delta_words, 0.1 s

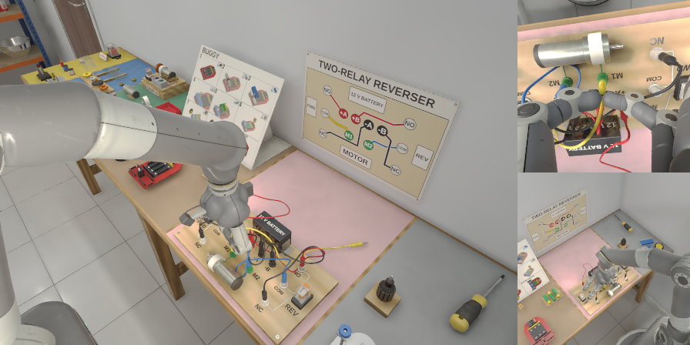R -87 634 485, 0 100 0, -54 0 84, 0, tips 0 -15 159, 30 111 168, 0 9 161, -30 106 170. Base. Camera 1553, -2 66 75, 100 3 0

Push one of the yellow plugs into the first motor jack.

R up 2 open 24t500489500i500510492m500515499r500515489 B500500500
